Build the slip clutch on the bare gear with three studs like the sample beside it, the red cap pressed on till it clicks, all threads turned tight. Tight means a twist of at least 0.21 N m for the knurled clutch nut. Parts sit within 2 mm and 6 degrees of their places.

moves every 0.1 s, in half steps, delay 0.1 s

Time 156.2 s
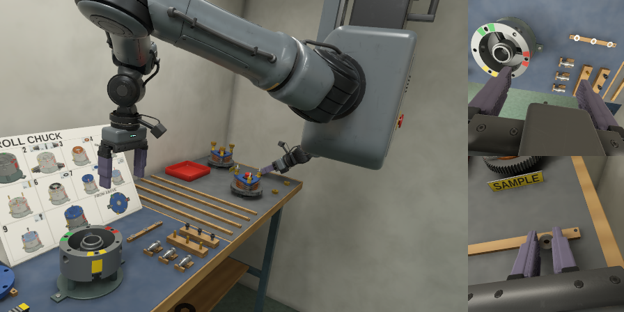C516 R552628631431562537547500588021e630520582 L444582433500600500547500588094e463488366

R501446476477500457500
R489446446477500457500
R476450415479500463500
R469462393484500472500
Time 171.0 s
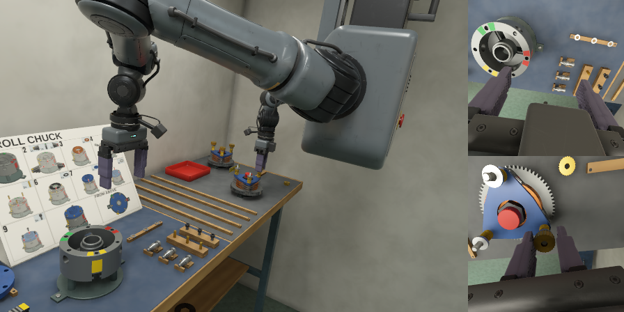C516 R539609575500600499539501592032e605513588 L444582433500600500547500588094e463488366

R534500475500480500500
R568502475500480500500
R558502491500480500500
R520502512499478498500
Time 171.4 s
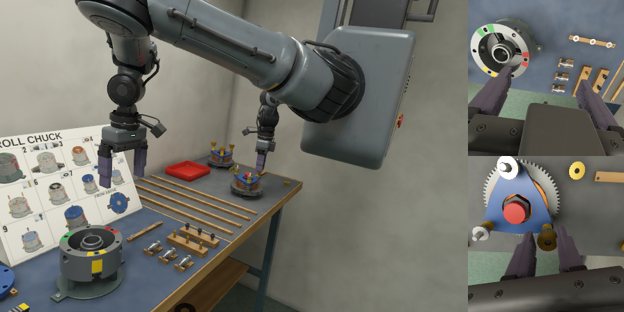C516 R543609572499600500524500597032e609513588 L444582433500600500547500588094e463488367

R464500519500478500500
R429498512500480500500
R442498499500480500500
R483498486501480502500
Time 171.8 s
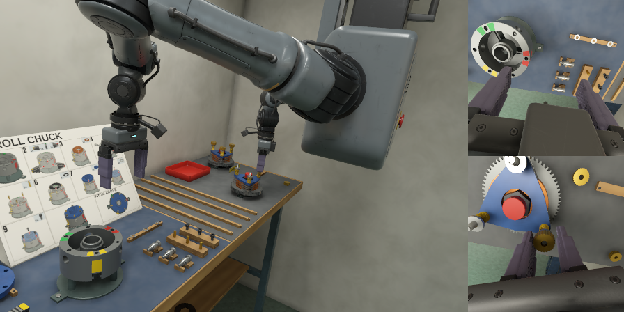C516 R539609574500600499507501600032e605513588 L445582433500600500547500588094e463488366

R541502487500480500500
R572502500500480500500
R557502512500480500500
R514502517499478498500
